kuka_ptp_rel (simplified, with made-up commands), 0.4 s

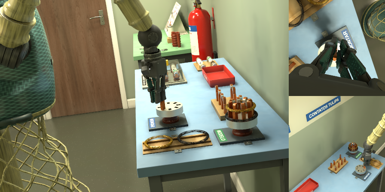R joints 149 18 -8 123 -25 -25 149, 589 -369 1006, 0 1 -100, -61 80 0, 9. Torso joints 704. Base. Camera 371 -1821 1493, 11 95 -31, 98 -16 -13

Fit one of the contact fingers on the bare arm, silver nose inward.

PTP_REL {A1 -0.09, A2 0.02, A3 -0.02, A4 -0.05, A5 0.00, A6 -0.01, A7 -0.05}
GRIP(24.0)
